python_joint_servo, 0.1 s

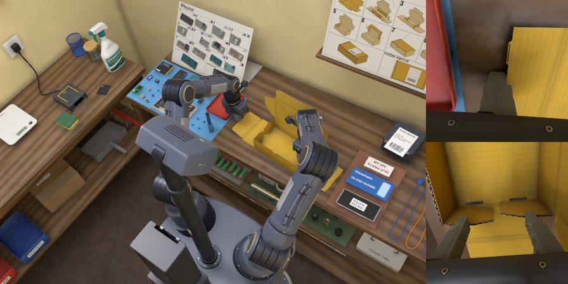R joints -14 42 7 89 -28 59 -48, 502 -82 73, 1 0 -100, 99 -11 1, 68. L joints 3 43 -9 82 -10 53 -9, 538 271 13, -1 -11 -99, -10 -99 11, 0. Torso joints 448. Base. Camera -317 -518 1511, 38 44 -81, 60 -79 -15
right.servo_j([-0.240, 0.729, 0.121, 1.550, -0.490, 1.034, -0.839])
right.gripper.move(0.068)
left.servo_j([0.060, 0.755, -0.149, 1.439, -0.176, 0.930, -0.159])
left.gripper.move(0.000)
torso.move(0.448)
base.move(0.000, 0.000, 0.000)

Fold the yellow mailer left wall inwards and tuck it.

right.servo_j([-0.235, 0.742, 0.117, 1.557, -0.495, 1.021, -0.838])
right.gripper.move(0.069)
left.servo_j([0.209, 0.748, -0.021, 1.382, -0.017, 1.034, -0.310])
